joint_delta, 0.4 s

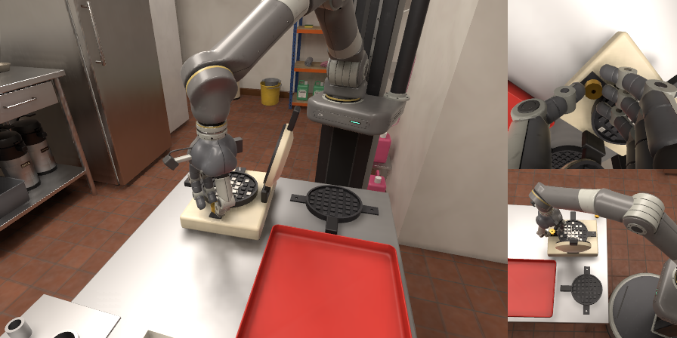R joints -7 46 -13 75 -13 72 88, 716 -25 87, -2 -5 -100, -41 -91 5, 23, tips 0 -22 175, 30 18 177, 0 24 178, -30 18 177. Torso joints 674. Base. Camera 1097 368 497, -69 -51 -51, -60 80 0

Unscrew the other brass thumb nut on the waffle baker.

R576472624539417444073486t500505499i500500500m500493498r500501500 B500500500
